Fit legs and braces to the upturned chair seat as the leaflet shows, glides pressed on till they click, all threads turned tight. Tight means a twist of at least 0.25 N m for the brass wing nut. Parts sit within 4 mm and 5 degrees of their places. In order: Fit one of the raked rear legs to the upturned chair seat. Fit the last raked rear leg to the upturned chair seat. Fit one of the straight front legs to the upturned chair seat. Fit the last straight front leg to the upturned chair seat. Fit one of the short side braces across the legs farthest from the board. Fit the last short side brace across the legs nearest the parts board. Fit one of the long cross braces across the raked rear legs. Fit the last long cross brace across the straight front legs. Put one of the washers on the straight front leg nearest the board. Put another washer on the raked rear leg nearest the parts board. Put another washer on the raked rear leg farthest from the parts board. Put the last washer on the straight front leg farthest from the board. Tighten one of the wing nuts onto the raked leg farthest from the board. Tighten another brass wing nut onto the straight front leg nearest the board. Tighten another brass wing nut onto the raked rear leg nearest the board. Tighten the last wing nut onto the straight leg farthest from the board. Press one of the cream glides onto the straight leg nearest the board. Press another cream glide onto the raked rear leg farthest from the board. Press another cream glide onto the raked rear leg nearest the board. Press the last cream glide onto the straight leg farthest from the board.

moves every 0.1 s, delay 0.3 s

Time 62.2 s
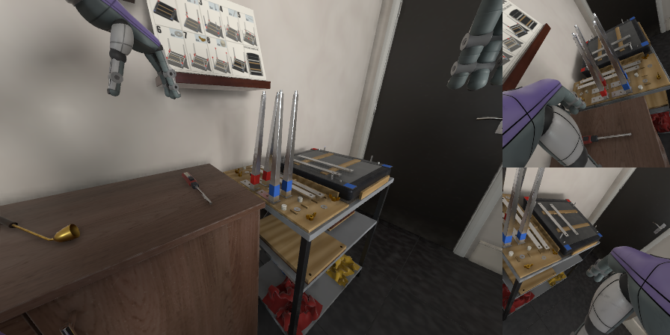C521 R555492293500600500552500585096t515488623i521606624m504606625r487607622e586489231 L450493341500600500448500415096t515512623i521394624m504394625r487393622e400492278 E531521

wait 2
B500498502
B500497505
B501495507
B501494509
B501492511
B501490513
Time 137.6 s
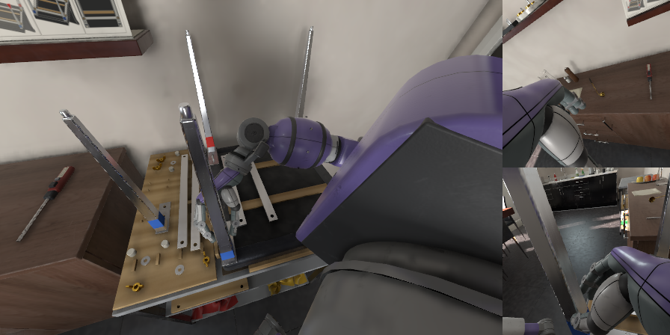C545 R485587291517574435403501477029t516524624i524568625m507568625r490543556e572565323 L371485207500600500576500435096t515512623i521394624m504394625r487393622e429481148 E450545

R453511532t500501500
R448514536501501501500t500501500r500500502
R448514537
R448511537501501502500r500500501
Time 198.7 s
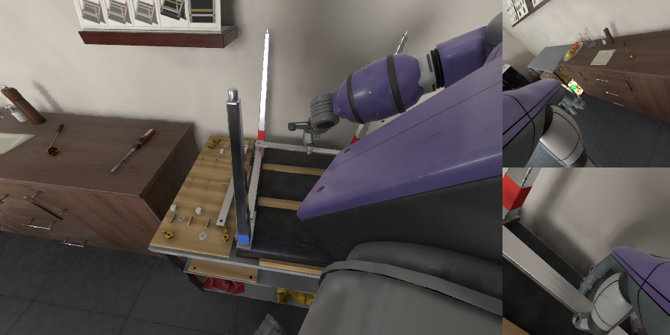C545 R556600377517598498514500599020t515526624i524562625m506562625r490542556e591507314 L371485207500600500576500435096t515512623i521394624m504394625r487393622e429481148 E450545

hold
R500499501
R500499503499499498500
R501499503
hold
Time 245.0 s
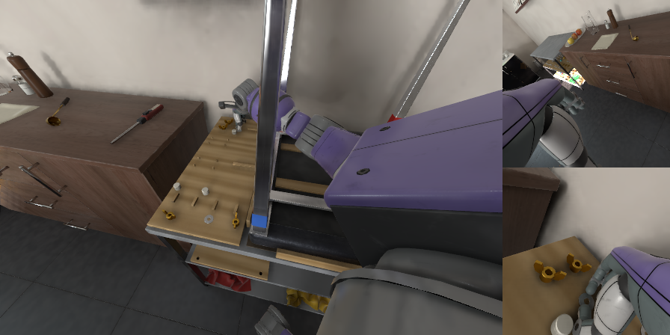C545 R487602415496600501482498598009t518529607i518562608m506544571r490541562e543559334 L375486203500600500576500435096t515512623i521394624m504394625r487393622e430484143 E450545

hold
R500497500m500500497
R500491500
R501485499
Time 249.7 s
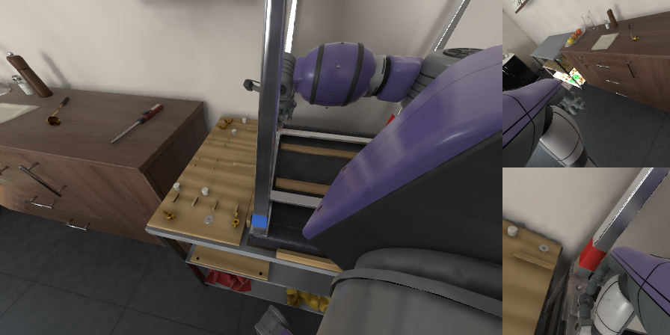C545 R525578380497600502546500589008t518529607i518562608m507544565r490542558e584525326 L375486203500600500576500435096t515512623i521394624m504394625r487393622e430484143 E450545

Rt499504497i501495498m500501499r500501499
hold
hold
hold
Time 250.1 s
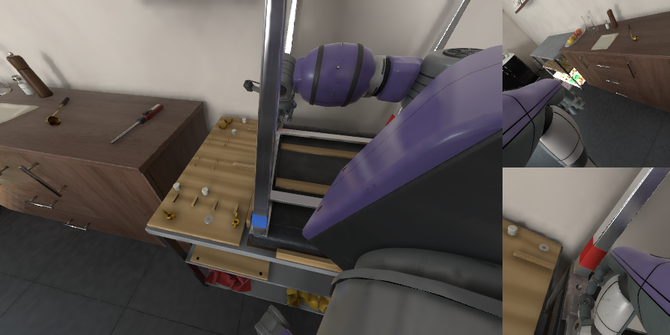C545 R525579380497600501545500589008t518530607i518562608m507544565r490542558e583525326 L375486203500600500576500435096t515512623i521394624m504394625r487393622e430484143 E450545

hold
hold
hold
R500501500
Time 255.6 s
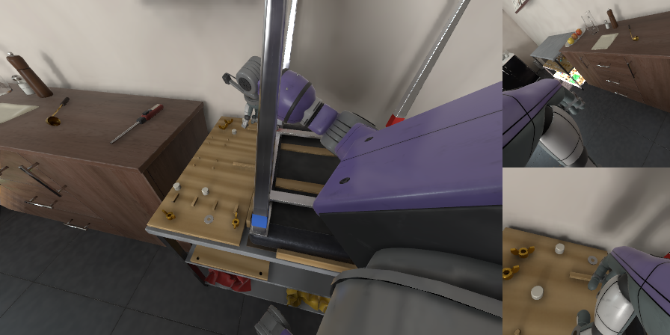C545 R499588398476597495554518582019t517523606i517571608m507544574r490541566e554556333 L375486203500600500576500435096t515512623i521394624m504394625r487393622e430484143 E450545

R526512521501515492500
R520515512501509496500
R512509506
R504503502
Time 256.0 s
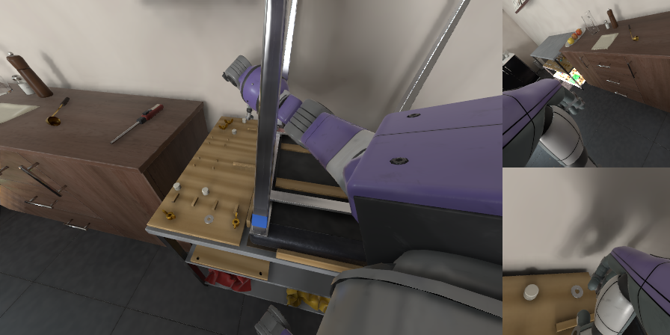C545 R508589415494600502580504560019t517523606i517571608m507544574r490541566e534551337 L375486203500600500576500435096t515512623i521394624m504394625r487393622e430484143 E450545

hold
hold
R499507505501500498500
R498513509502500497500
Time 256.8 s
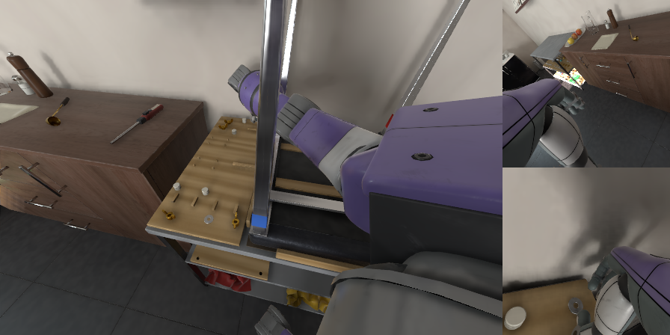C545 R513596420500600504584498554019t517523606i517571608m507544574r490541566e526548337 L375486203500600500576500435096t515512623i521394624m504394625r487393622e430484143 E450545

R499506500
R500505500
hold
hold
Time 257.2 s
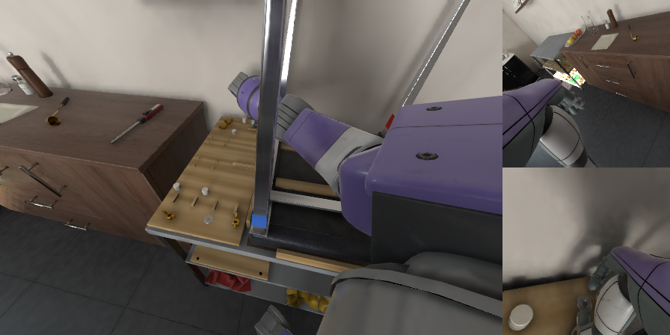C545 R513601421500600504584497554019t517523606i517571608m507544574r490541566e524549336 L375486203500600500576500435096t515512623i521394624m504394625r487393622e430484143 E450545

Rt500501500
hold
Rt500503500i500497500
Rt501505500i500495500
hold
Ri501495500
Ri500495500
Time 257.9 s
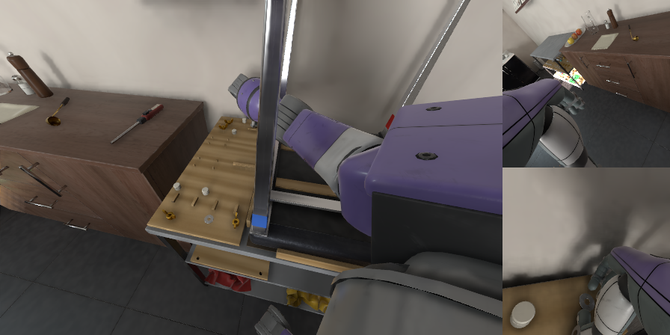C545 R513601421500600504584498554018t517524606i517570608m507544574r490541566e523549336 L375486203500600500576500435096t515512623i521394624m504394625r487393622e430484143 E450545

Rt500502500i500495500
Rt500503500i500495500
R500502500t500500501i500499500
R500502500t500502500i500498499m500500499r500500499
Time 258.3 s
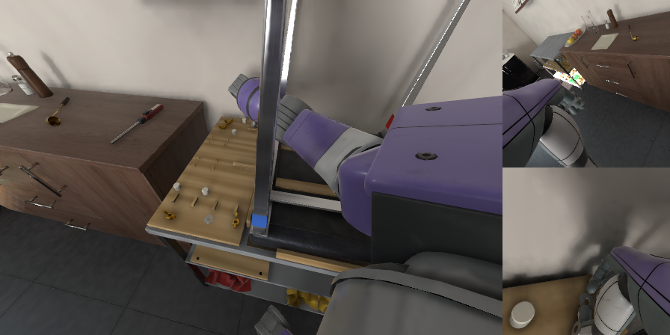C545 R513602421500600504584497554010t517528606i518563608m507544574r490541566e523549336 L375486203500600500576500435096t515512623i521394624m504394625r487393622e430484143 E450545

Rt500503499i501496498m500500497r500500497
R500501500
Rt500503498i501495498m500500497r500500497
Rm500500497r500500497
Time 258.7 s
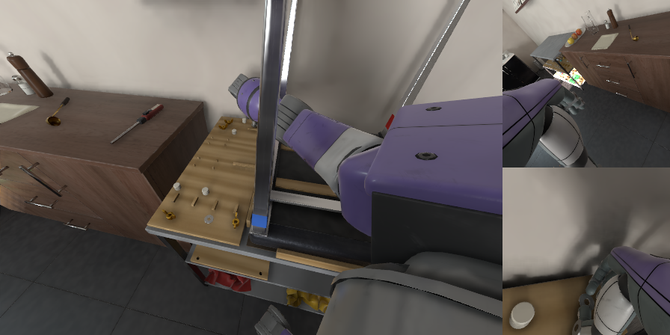C545 R513601421500600505584497554009t517529606i518562608m507544574r490541566e523549336 L375486203500600500576500435096t515512623i521394624m504394625r487393622e430484143 E450545

hold
Rm500500497r500500497
hold
Rm500500497r500501498
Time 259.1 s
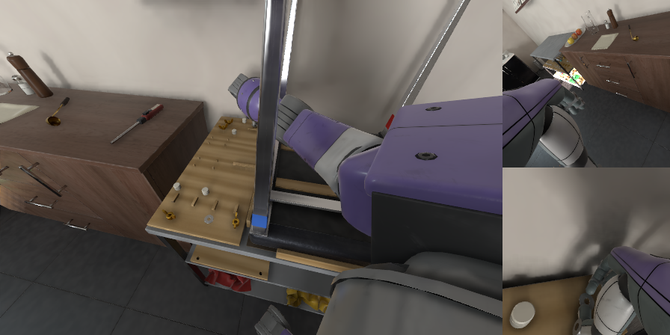C545 R513601421500600504584497554008t517530607i518562608m507544570r490541562e523549336 L375486203500600500576500435096t515512623i521394624m504394625r487393622e430484143 E450545

R500499500
R500494500
R500489500
R497488497
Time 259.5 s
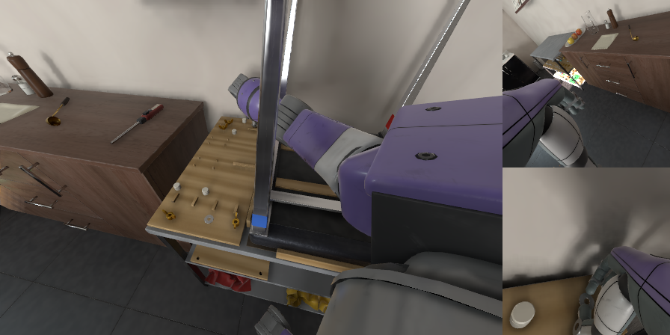C545 R513601421500600504584497554008t517530607i518563608m507544566r490541559e523549336 L375486203500600500576500435096t515512623i521394624m504394625r487393622e430484143 E450545

R492491493501499500500m500501499r500501499
R485493485502495500500
R481493479504491500500
R480487474505485500500
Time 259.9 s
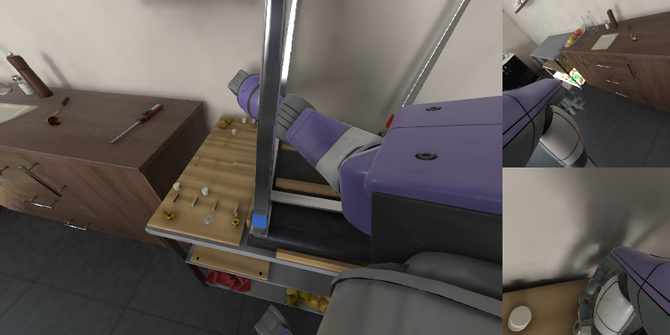C545 R512598421500600505584497554008t518530607i518563608m507544565r490542558e525549337 L375486203500600500576500435096t515512623i521394624m504394625r487393622e430484143 E450545

R482481471505479500500
R489472470503475501500
R496465469500473501500e548490498
R506457467496472500500e550478499
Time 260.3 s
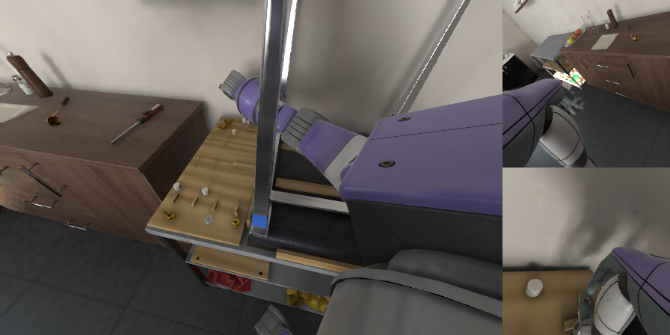C545 R505594413500599510577494564009t518530607i518563608m507545564r490543557e536556335 L375486203500600500576500435096t515512623i521394624m504394625r487393622e430484143 E450545

R513456467494473499500
R518462470493477499500
R521470473494482498500
R519483478495487498500
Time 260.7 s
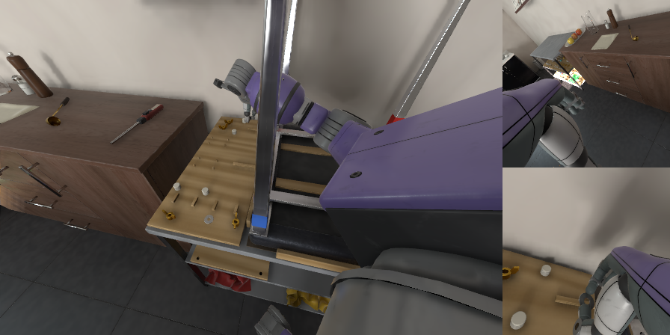C545 R503580400495599511548493588009t518530607i518563608m507545564r490543557e556554334 L375486203500600500576500435096t515512623i521394624m504394625r487393622e430484143 E450545

R515494484496492499500
R510503490498496500500
R506508494499498500500
R503507498
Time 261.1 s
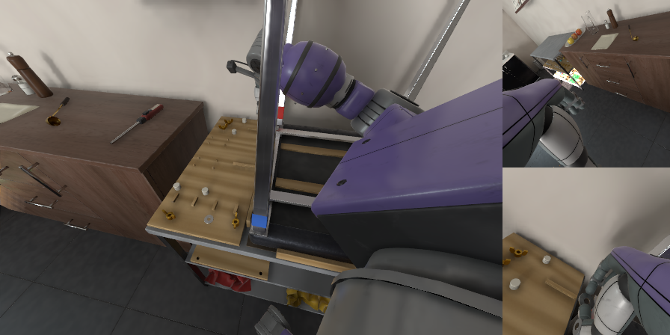C545 R511568388496600503523498597009t518530607i518563608m507545564r490543557e572542331 L375486203500600500576500435096t515512623i521394624m504394625r487393622e430484143 E450545

hold
hold
hold
L500499500
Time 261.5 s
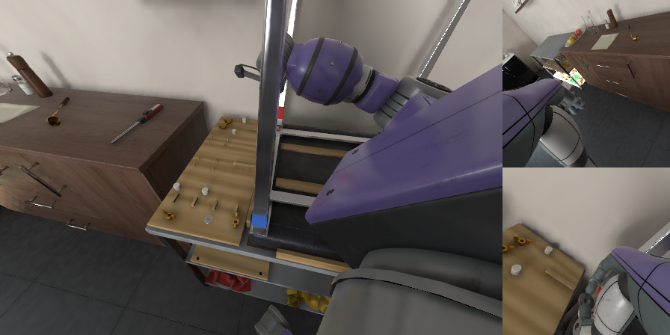C545 R514570385497600501518500598009t518530607i518563608m507545564r490543557e578537328 L375486203500600500576500435096t515512623i521394624m504394625r487393622e430484143 E450545

R500501500 L500497500
Re500495499 L501494500e501494499
Re501492499 L501490500e502490498
Re501490499 L500487499e502486499
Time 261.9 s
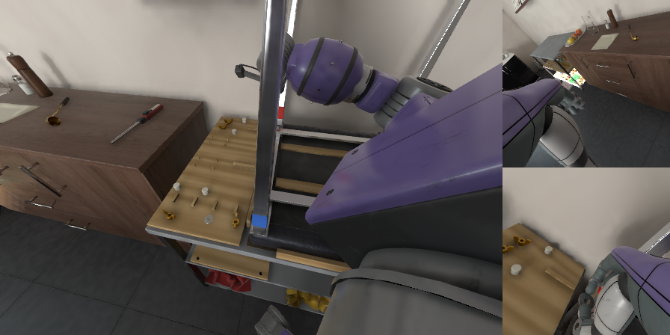C545 R514570385497600500518500598009t518530607i518563609m507545564r490543557e578537328 L375485203500600500576500435096t515512623i521394624m504394625r487393622e430484143 E450545

Re501491499 L500487499e502485500
R499501500e501489498 L500484500e502482499
Re501488498 L500481500e502480500
Re501487498 L500479500e503479500
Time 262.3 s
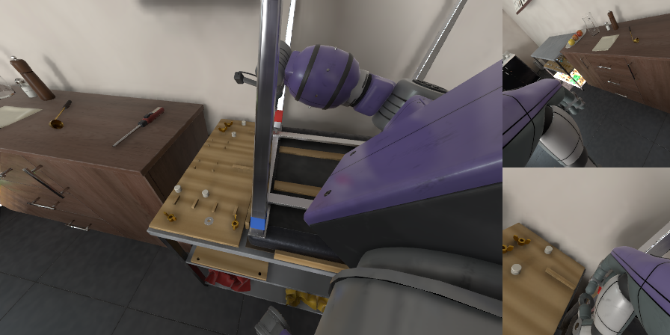C545 R513574385497600500518500598009t518530607i518563609m507545564r490543557e578538329 L375485204500600500576500435096t515512623i521394624m504394625r487393622e430485144 E450545

Re500488498 L500480500e503479500
Re500487498 L500478500e503478500
Re500487498 L500478500e502478500
Re500488498 L500479500e502478500
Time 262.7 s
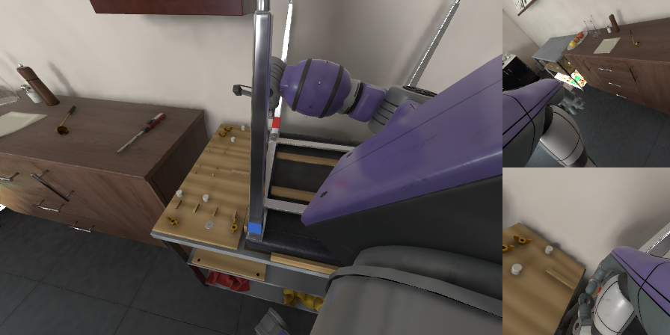C545 R511583387497600500518500598009t518530607i518563609m507545564r490543557e577541329 L374485205500600500576500435096t515512623i521394624m504394625r487393622e429484145 E450545

R501500500e500489498 L500480500e502479500
Re499490498 L499481500e502480500
Re499490498 L500482501e502481500
Re499492498 L500485501e502484500
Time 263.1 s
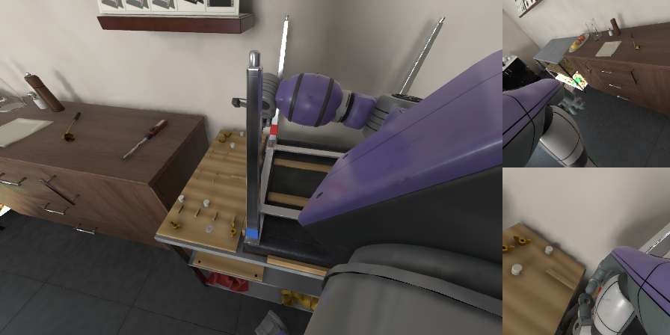C545 R510592388497600500518500598009t518530607i518563609m507545564r490543557e575545329 L372485206500600500576500435096t515512623i521394624m504394625r487393622e429483147 E450545

R500500500e499494499 L499488500e501488500
R500499500e499495499 L499491500e501490500
Re499496499 L499494500e500493500
hold
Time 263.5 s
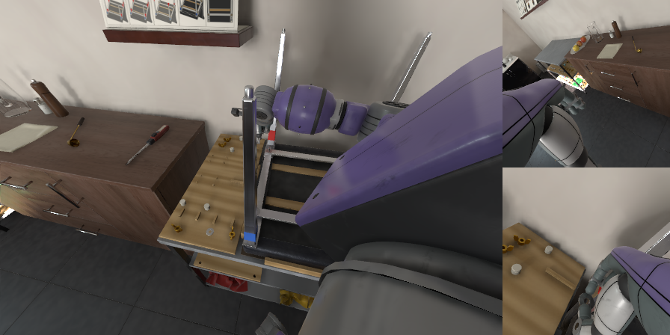C545 R509599389497600500518500598009t518530607i518563608m507545564r490543557e574548330 L371485207500600500576500435096t515512623i521394624m504394625r487393622e428483148 E450545

R500499500 L500499500
hold
hold
hold
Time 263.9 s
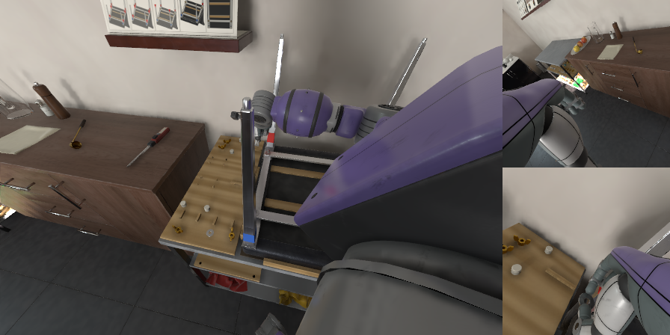C545 R508601389497600500518500598009t518530607i518563609m507545564r490543557e573549330 L370485208500600500576500435096t515512623i521394624m504394625r487393622e428482148 E450545

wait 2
R502500500 B501501500
R504500501 B502503500
R505500501 B503504500
R506499501 B504505501
R508499502 B505506501
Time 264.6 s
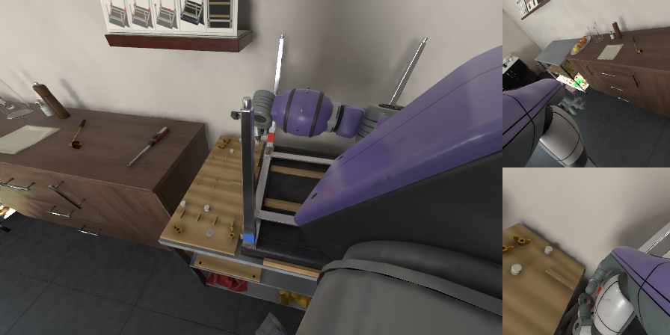C545 R508601389497600500518500598009t518530607i518563608m507545564r490543557e573549330 L370485208500600500576500435096t515512623i521394624m504394625r487393622e427482148 E450545

R511500503 B506508501
R512500502 B507509501
R513499502500501500500 B508510501
R513500502 B508510501
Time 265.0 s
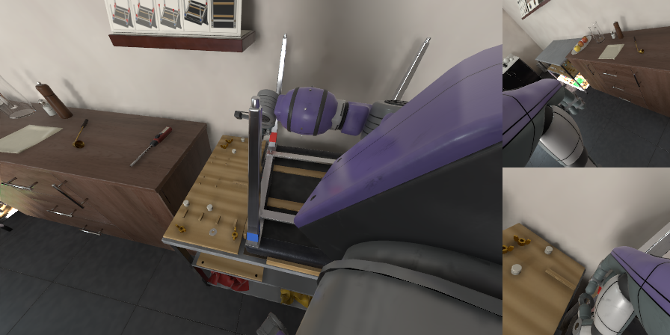C545 R511601390497600500518500598009t518530607i518563608m507545564r490543557e575546329 L370485208500600500576500435096t515512623i521394624m504394625r487393622e427482148 E450545

R515500503 B508511501
R516500503 B509512501
R518499503 B510512501
R518499503 B510513501
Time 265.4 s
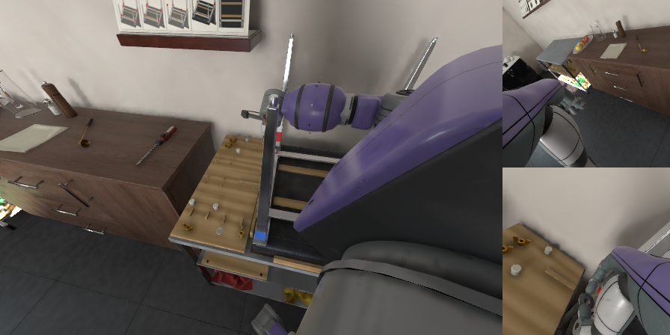C545 R517601391497600500519500598009t518530607i518563608m507545564r490543557e579540328 L370485208500600500576500435096t515512623i521394624m504394625r487393622e428482148 E450545

R517500504 B510513501
R519500504 B511514501
R518499503 B511513501
R519500503500501500500 B511513501
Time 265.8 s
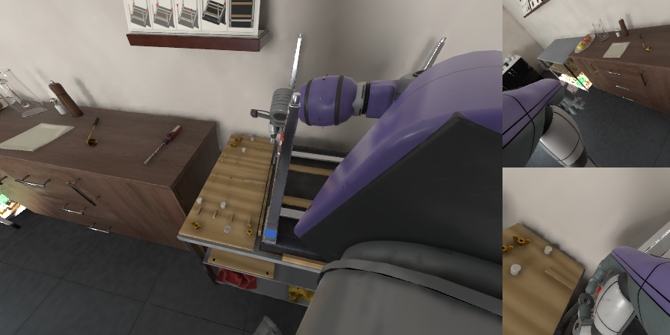C545 R524601392497600500519500598009t518530607i518563608m507545564r490543557e582531327 L370485208500600500576500435096t515512623i521394624m504394625r487393622e428482148 E450545

R518500504 B510513501
R518500504 B510513502
R517499502 B510513502
R516499502 B509512501
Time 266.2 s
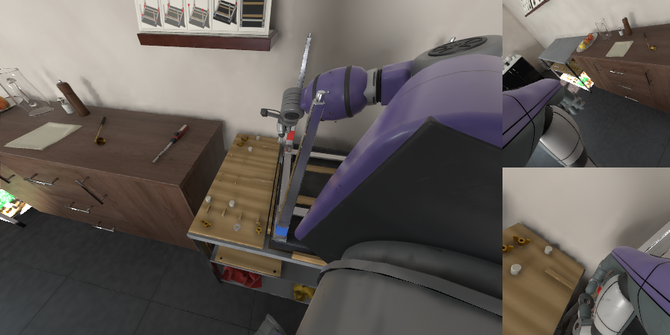C545 R532601393497600501520500598009t518530607i518563608m507545564r490543557e583521326 L370485208500600500576500435096t515512623i521394624m504394625r487393622e428482148 E450545

R516500503 B509511501
R515500503 B508511501
R514500503 B508510501
R512500502 B507509500
